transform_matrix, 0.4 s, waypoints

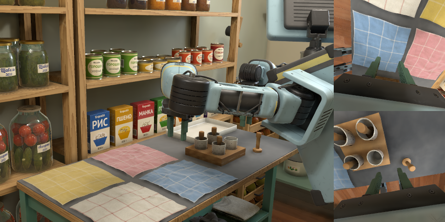R 386 -49 141, 0 2 -100, 2 -100 -2, 44. L 443 324 156, 1 0 -100, 100 1 1, 49. Base. Camera -388 1320 575, 64 -73 -25, -74 -67 3
right matrix: 1.000 0.022 0.000 0.386 0.022 -1.000 0.018 -0.049 0.001 -0.018 -1.000 0.141; gripper: 0.044
left matrix: -0.013 1.000 0.007 0.443 1.000 0.013 -0.001 0.324 -0.002 0.007 -1.000 0.156; gripper: 0.049
base: 0.000 0.000 0.000

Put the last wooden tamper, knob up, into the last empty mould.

right matrix: 1.000 0.022 -0.001 0.366 0.022 -1.000 0.008 -0.122 -0.001 -0.008 -1.000 0.135
left matrix: -0.007 1.000 0.006 0.443 1.000 0.007 0.001 0.323 0.001 0.006 -1.000 0.156
base: 0.001 0.000 0.000
